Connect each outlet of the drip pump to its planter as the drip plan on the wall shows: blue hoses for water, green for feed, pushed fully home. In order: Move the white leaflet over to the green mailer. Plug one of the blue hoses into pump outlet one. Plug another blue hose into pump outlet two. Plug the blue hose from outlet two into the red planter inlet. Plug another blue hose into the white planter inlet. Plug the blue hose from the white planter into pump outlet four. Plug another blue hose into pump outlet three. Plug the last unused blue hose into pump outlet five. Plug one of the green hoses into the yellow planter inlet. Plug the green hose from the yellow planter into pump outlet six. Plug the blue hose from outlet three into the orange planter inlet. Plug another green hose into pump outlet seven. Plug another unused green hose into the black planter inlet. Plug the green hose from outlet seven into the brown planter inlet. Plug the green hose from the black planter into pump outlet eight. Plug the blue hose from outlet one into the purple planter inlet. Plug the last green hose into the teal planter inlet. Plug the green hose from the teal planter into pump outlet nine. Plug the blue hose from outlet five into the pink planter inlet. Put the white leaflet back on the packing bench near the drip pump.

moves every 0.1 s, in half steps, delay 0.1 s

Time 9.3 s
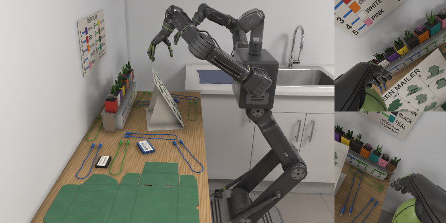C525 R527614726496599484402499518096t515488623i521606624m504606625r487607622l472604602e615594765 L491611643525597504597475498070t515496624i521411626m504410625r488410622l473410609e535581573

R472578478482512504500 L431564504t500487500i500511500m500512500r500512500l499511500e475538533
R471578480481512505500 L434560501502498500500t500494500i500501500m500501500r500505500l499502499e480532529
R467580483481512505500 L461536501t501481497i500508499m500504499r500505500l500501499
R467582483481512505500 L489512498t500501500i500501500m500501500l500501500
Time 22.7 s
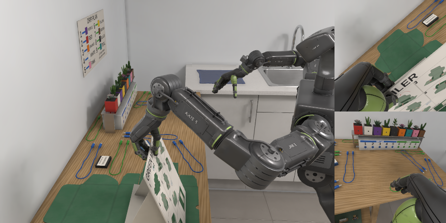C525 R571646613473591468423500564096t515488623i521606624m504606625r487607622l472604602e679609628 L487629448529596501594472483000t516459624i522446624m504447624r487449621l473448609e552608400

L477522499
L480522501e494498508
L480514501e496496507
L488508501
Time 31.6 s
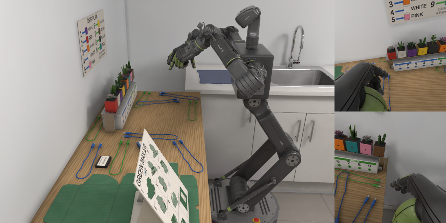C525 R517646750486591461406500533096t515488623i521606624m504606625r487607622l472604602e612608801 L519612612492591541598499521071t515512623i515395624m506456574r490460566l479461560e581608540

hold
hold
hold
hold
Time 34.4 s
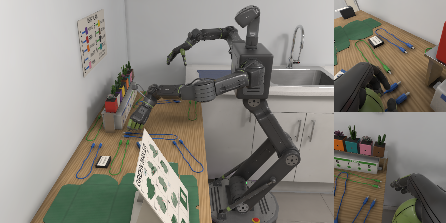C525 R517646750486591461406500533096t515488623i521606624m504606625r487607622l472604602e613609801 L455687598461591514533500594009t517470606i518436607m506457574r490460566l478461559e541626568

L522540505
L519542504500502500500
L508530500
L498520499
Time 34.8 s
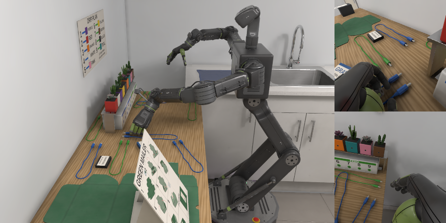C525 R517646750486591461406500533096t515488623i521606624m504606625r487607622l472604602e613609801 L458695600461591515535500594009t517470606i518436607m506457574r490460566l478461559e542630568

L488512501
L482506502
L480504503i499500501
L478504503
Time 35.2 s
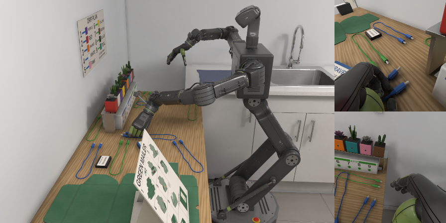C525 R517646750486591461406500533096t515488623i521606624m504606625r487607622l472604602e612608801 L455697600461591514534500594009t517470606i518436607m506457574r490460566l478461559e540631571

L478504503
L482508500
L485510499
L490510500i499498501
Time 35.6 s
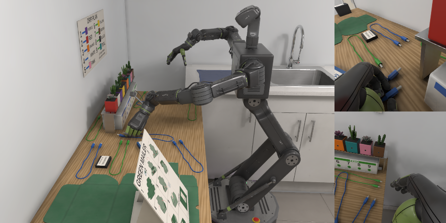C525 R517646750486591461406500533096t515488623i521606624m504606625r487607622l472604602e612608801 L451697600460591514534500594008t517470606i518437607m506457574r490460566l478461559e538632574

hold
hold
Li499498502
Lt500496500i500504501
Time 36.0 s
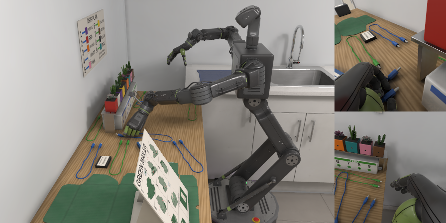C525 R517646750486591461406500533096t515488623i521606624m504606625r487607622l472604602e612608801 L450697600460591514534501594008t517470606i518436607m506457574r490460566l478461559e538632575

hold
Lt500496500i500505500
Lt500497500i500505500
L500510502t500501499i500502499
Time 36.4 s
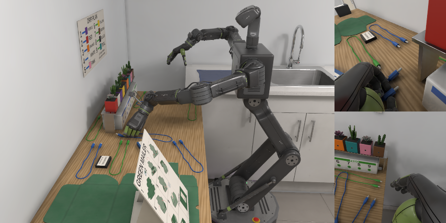C525 R517646750486591461406500533096t515488623i521606624m504606625r487607622l472604602e612608801 L450697600460591514534501594003t517467606i518440608m506457574r490460566l478461559e538632575

Lt501496498i501506497m500500498r500500498l500500498
Lt501492496i502509495m500500497r500500497l501500497
Lt501490496i502510495m500500497
L502506501m500500497r500500497l501499497e500496500
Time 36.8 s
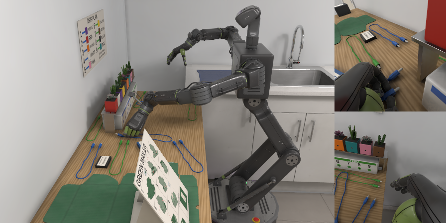C525 R517646750486591461406500533096t515488623i521606624m504606625r487607622l472604602e612608801 L450697600460591514534500594001t518465605i519442607m506457572r490460564l479461557e538632575

L504494501m500500497r500500497e500490498
L506480501m500500497l500500498e503486493
L516468498t502491496i502510495m500500497r500500497l500500498
L532464495t501494498i501507497m500500497l500500498
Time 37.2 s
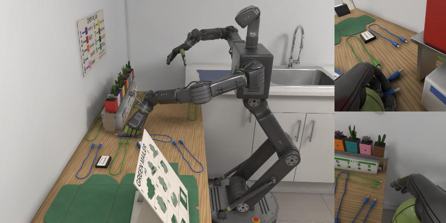C525 R516646750486591461406500533096t515488623i521606624m504606625r487607622l472604602e613609801 L451695601461591515535500594000t517464605i519442607m506457568r490460561l479460555e538629573

L558464493t501497499i500505498m500500497r500499497l500499498
L578466492m500500497l500499498
L585466493r500499498e539478448
L582470498502498500500t501494498i501506497m500499498r500499499l500499499e535480457
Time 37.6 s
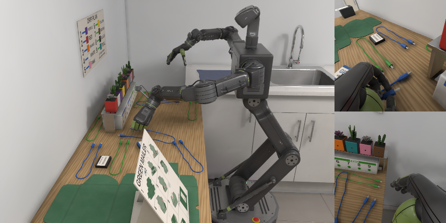C525 R517646750486591461406500533096t515488623i521606624m504606625r487607622l472604602e613609801 L464688599461591515535500594001t517465605i518442608m506456565r490459557l478459552e546625562

L557480526507496496500t501493497i501507496e513490485
L525490556515494494500t501492496i502508496m500499499r500498499e484498518
L487504579519492494500t501491496i502509495e460506548
L460514585521492493500t501495498i501506497e453514562
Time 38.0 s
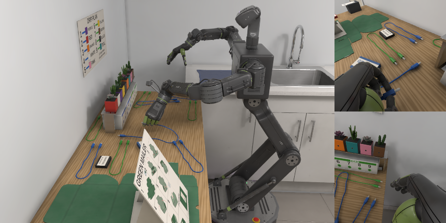C525 R517646750486591461406500533096t515488623i521606624m504606625r487607622l472604602e612609801 L473684607462590520531492595001t517465605i519442607m506455563r490458556l478458551e544625564

L447520572519490494500t501496499i500505498e454518568
L443524548511486495500t502495498i501506497r499500500e457518572
L442524526506486499500t501493497i501507497e467518563
L446520508502486501500t502492496i502508496e476516555
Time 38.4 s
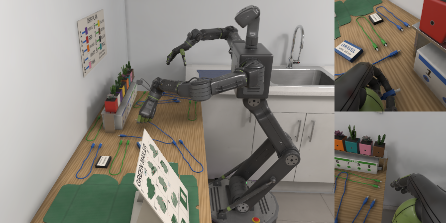C525 R517647750486591461406500533096t515488623i521606624m504606625r487607622l472604602e613609801 L461690621464589527522480596001t517465606i519442608m506455563r490457556l478458551e535628579

L467510499t502491496i502509495
Lt502490495i502510494
L501498496t502492496i501508495
Lt501496498i500505497
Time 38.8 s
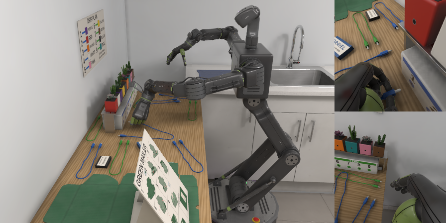C525 R517646750486591461406500533096t515488623i521606624m504606625r487607622l472604602e613609801 L455692622462589525517480596001t517465605i519443608m506455563r490457556l478458551e533630583

L501498498t501497499i500504498
hold
hold
L492500500500496500500
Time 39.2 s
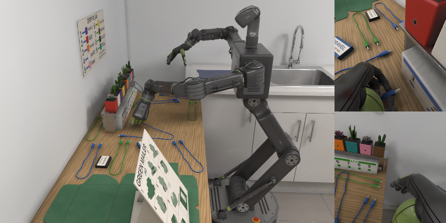C525 R517646750486591461406500533096t515488623i521606624m504606625r487607622l472604602e613609801 L455692622462589525517480596001t517465606i518442608m506455563r490457556l478458551e533630583

L480500503500492498500
L476500503499490496500
L478500501500492498500
L484498500
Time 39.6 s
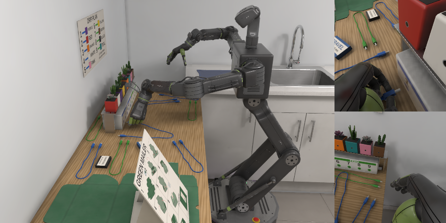C525 R517646750486591461406500533096t515488623i521606624m504606625r487607622l472604602e613609801 L450693622462590523511480597001t517465606i518442608m506455563r490457556l478458551e531631590

L489496498500498500500
L496490501
L499488502
L498496499t501495498i501505497
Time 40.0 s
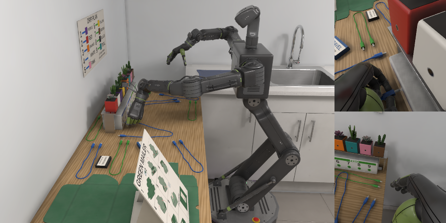C525 R517646750486591461406500533096t515488623i521606624m504606625r487607622l472604602e613609801 L448692623462590522510480597002t517465606i518442608m506455563r490457556l478458551e530630592

L497508495t501494497i501507496
L495504497t502493497
L494496499t503492496i502508496
Lt503491496i502509496
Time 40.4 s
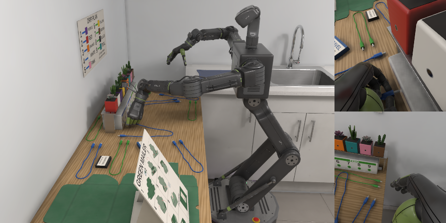C525 R517646750486591461406500533096t515488623i521606624m504606625r487607622l472604602e612608801 L448692623462590522510480598001t516465605i518443607m506455563r490457556l478458551e530631593

L496496501t503490496i502509495
hold
hold
L508496498
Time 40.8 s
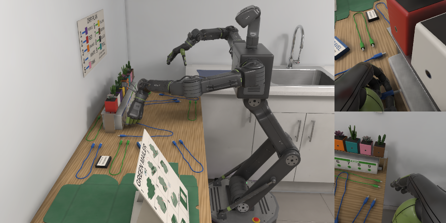C525 R517646750486591461406500533096t515488623i521606624m504606625r487607622l472604602e612608801 L448692623462590522510480598001t516464605i519442607m506455563r490457556l478458551e530631593

L518496498
L516498496
Lt502494497i500506497
Lt502497499i500504499
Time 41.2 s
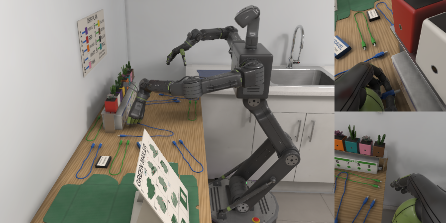C525 R516646750486591461406500533096t515488623i521606624m504606625r487607622l472604602e613609801 L450692623462590522510480598001t517464605i519443607m506455563r490457556l478458551e531631591

hold
Li501504498
hold
hold
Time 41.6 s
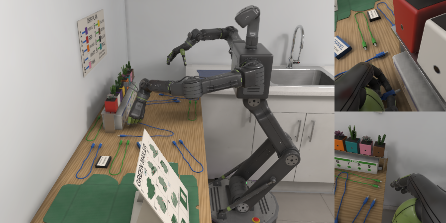C525 R517646750486591461406500533096t515488623i521606624m504606625r487607622l472604602e613609801 L450692623462590522510480598001t518465606i519442608m506455563r490457556l478458551e531631591

L503498497
hold
hold
hold
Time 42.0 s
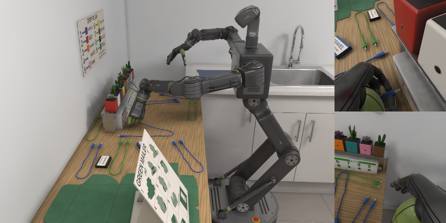C525 R517646750486591461406500533096t515488623i521606624m504606625r487607622l472604602e613609801 L450692623462590522510480597001t518465606i519442608m506455563r490457556l478458551e531631590

L500494500502500508500
L499490502503498512500
L496492501502498510500
L494496499
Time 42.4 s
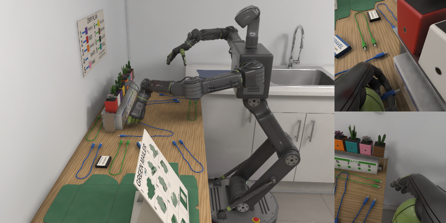C525 R517646750486591461406500533096t515488623i521606624m504606625r487607622l472604602e613609801 L449691623457587523511480597001t518465606i519442608m506455563r490457556l478458551e531631589

L495504497
L497508497
L500498498
L500488500
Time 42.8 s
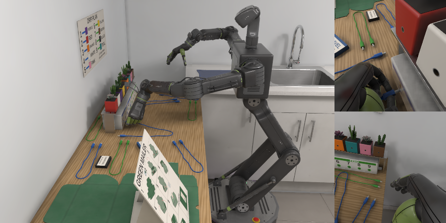C525 R517646750486591461406500533096t515488623i521606624m504606625r487607622l472604602e613609801 L448692623456587523511480597001t518465606i519442608m506455563r490457556l478458551e531631590

L498490500500498500500t500495498i501505498
L496500499e496494511
hold
Lt501494498i501506497
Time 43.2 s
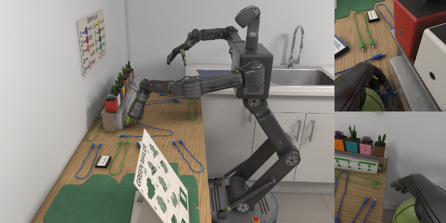C525 R517646750486591461406500533096t515488623i521606624m504606625r487607622l472604602e613609801 L447691623456587522510480597001t517465606i519442608m506455563r490457556l478458551e530630591

Lt501493497i501507496
Lt501492496i501509495
Lt501490495i501510494
L500498500t501491496i501509495
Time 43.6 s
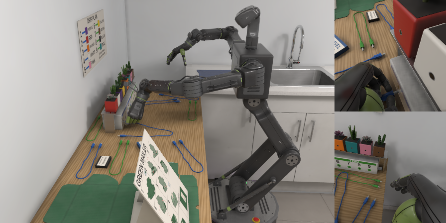C525 R517646750486591461406500533096t515488623i521606624m504606625r487607622l472604602e613609801 L447691623456587523510480597001t517465606i518442608m506455563r490457556l478458551e530630591

L498498500500498500500t501495497i501506497
Lt501494497i501507496
Lt502492496i502508495
Li502509495
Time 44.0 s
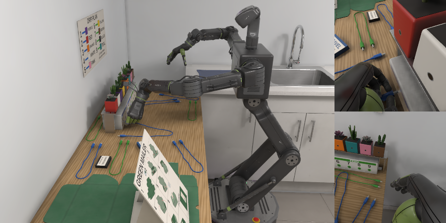C525 R517646750486591461406500533096t515488623i521606624m504606625r487607622l472604602e613609801 L447691623456587522509480598001t517465606i518442608m506455563r490457556l478458551e530630592

Lt501490495i502510494
Lt501489495i502511494
hold
L506498499
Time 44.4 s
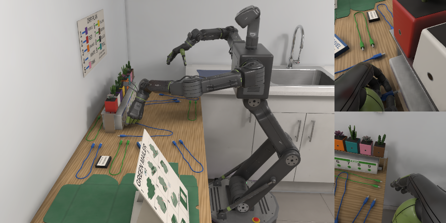C525 R517646750486591461406500533096t515488623i521606624m504606625r487607622l472604602e613609801 L447691623456587522509480598001t517464606i519442608m506455563r490457556l478458551e530630592

L514498499500502500500
L518498498
L518496496500502500500
L513496495
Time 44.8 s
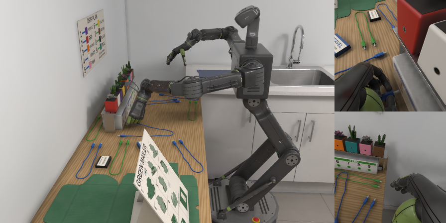C525 R517646750486591461406500533096t515488623i521606624m504606625r487607622l472604602e613609801 L450691623456587523510480597001t517464606i519442609m506455563r490457556l478458551e531630589

hold
hold
hold
L495508495499498496500
L488516493498494492500
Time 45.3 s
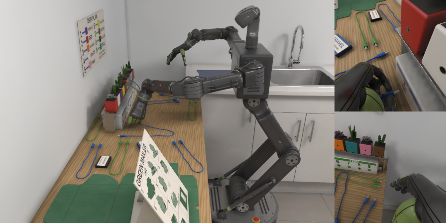C525 R517646750486591461406500533096t515488623i521606624m504606625r487607622l472604602e613609801 L450691623457587523510480597001t517464606i519442609m506455563r490457556l478458551e531631589

L487512495501494494500
L491500498
L496490501500500500500
L498486500
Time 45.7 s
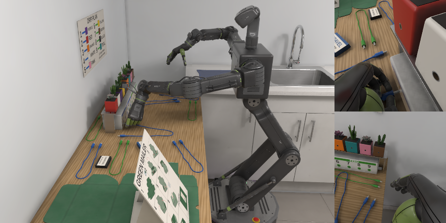C525 R517646750486591461406500533096t515488623i521606624m504606625r487607622l472604602e613609801 L448693622459589521506480598001t517464606i519442609m506455563r490457556l478458551e530631593

L498496499
L495508497
L493504497
L494496499500498500500
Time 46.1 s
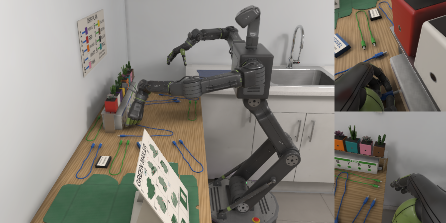C525 R517646750486591461406500533096t515488623i521606624m504606625r487607622l472604602e613609801 L447694622460589521506480598000t516464606i519442609m506455563r490457556l478458551e530632594

L494492499
Lt504490494
L496496499
hold
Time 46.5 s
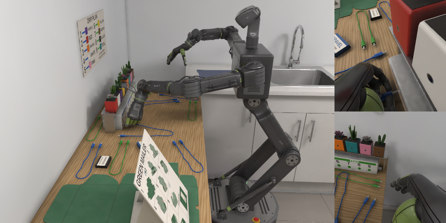C525 R517646750486591461406500533096t515488623i521606624m504606625r487607622l472604602e612608801 L447693622460589520505480598000t516464606i519442608m506455563r490457556l478458551e530632595

L498496499
L508496498500502502500
L518496496
L516498496t503492496i501510494
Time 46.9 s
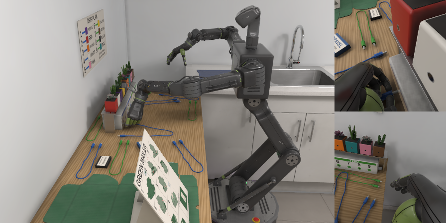C525 R517646750486591461406500533096t515488623i521606624m504606625r487607622l472604602e613608801 L448693622459589521506480598000t517464606i519442608m506455563r490457556l478458551e530632592

Lt502495498i500507496
L506496499t502496498i501506497
Li501505497
hold
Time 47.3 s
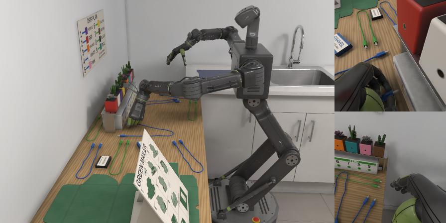C525 R517646750486591461406500533096t515488623i521606624m504606625r487607622l472604602e613609801 L449693622459589521506480598001t518465606i518443608m506455563r490457556l478458551e530631591

Lt501495498
hold
hold
hold
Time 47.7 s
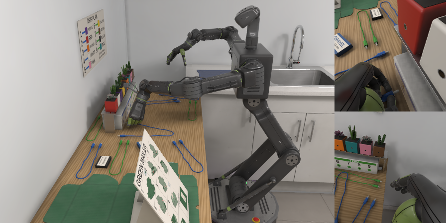C525 R517646750486591461406500533096t515488623i521606624m504606625r487607622l472604602e613609801 L449693622459589521506480598001t518465606i518443608m506455563r490457556l478458551e530631591

L498492500500512498500
L494486501501520496500
L492488500501514496500
L491496498
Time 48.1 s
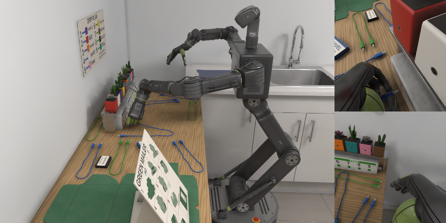C525 R517646750486591461406500533096t515488623i521606624m504606625r487607622l472604602e613609801 L448691623463590524514479597001t518465606i518443608m506455563r490457556l478458551e531631590

L495504495
L499508494
L499498496
L500488500
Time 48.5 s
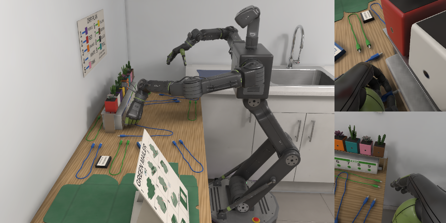C525 R517646750486591461406500533096t515488623i521606624m504606625r487607622l472604602e613609801 L447692622464590525515480597001t518465606i518443608m506455563r490457556l478458551e530631591

L498492500
L496500499500498500500t500495497i501505498
Lt500494497i501506497
Lt501492496i501507496
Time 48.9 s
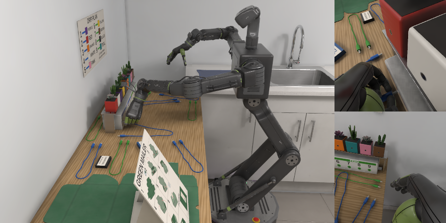C525 R517646750486591461406500533096t515488623i521606624m504606625r487607622l472604602e613609801 L447692623464590524514480597001t517465606i518443608m506455563r490457556l478458551e530631593

Li502508496
Lt502490495i502509495
Lt502489494i502511494
L498498499
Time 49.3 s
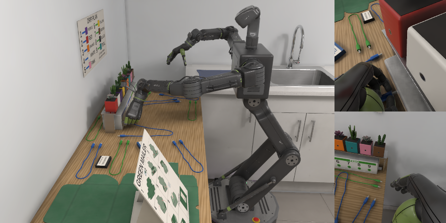C525 R517646750486591461406500533096t515488623i521606624m504606625r487607622l472604602e613609801 L447692623464590524514480597001t517465606i519443608m506455563r490457556l478458551e530631593

L496498499500498502500
Le497494507
hold
L498498499500500500500
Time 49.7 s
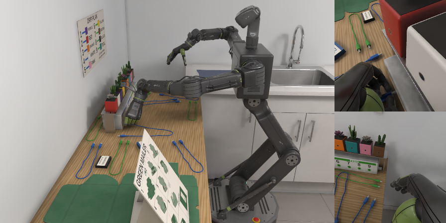C525 R517646750486591461406500533096t515488623i521606624m504606625r487607622l472604602e613608801 L446692623463590524514480597001t517465606i518443608m506455563r490457556l478458551e530630593

hold
L498496499500498500500t503487493i503513492
L496496499500490500500t504480488i505519487m500500501
L492498502500482500500t504477485i505521484
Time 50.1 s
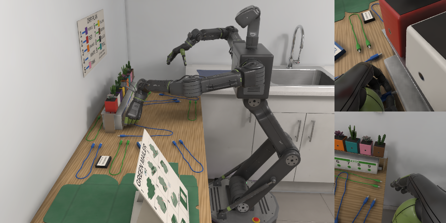C525 R517646750486591461406500533096t515488623i521606624m504606625r487607622l472604602e612608801 L446692623463590523512480597001t517465606i518443608m506455563r490457556l478458551e529631595

L490498500500480500500i505522484m500499500
L488496501502484500500t505477485m500500499
L485496499
L484496500500498502500
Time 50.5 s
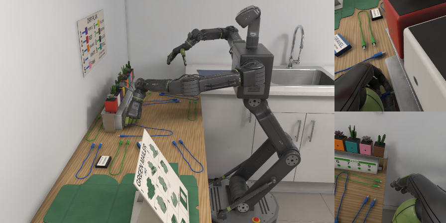C525 R517646750486591461406500533096t515488623i521606624m504606625r487607622l472604602e612608801 L446692623461590519500480598000t515463605i518442608m506455563r490457556l478458551e528631600

L480494501
L478494503
L478492503
hold
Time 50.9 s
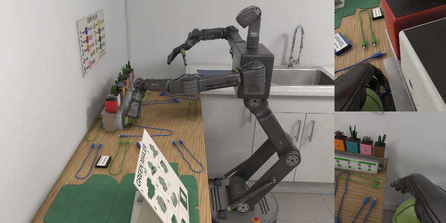C525 R518646750486591461406500533096t515488623i521606624m504606625r487607622l472604602e612608801 L445692623461590518499480598000t512462604i518442608m506455563r490457556l478458551e528632603

L482490504
hold
L489492498500508502500
L497494495500512502500t507484490i504518488
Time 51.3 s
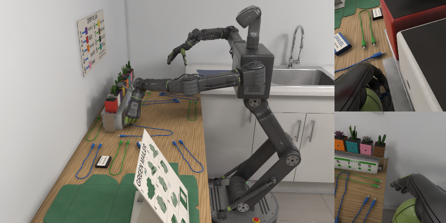C525 R517646750486591461406500533096t515488623i521606624m504606625r487607622l472604602e612608801 L444692623461590519501480598000t512462605i518442608m506455563r490457556l478458551e528632601

L499494494500510500500t502494497i501507497
Lt500501500i500499500
Lt500503500i500497500
Lt501505500i500495500
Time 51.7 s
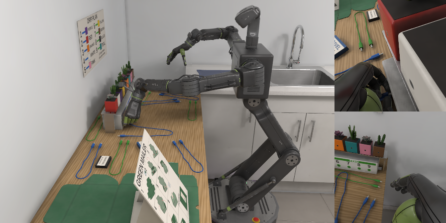C525 R517646750486591461406500533096t515488623i521606624m504606625r487607622l472604602e612608801 L444692623462590521505480598001t511464605i518441608m506455563r490457556l478458551e529631598

Lt503508502i499493499m500501505r500502503l501502502
Lt504505501m500501506r500502506l500501503
Lt504502501i499495500m500500506r500502506l501502505
L501496496t503500500m500500506r500500502l500500504
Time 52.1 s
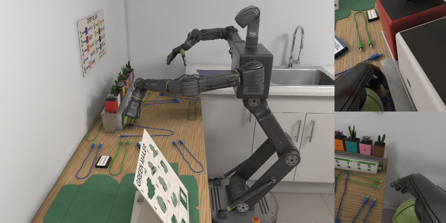C525 R517646750486591461406500533096t515488623i521606624m504606625r487607622l472604602e612608801 L444692623462590521505480598010t515471606i518435607m506456568r490459561l478460554e529631598

L509492496500502502500m500500505r500500502l500500502
L518488496501504504500t502500500m500500504r500500504l501501504
L524486497501504504500t502496499i501504499m500500501r500500503l501501502
L524486498501504504500t501493498i501508497m500500497r500500499l501500499
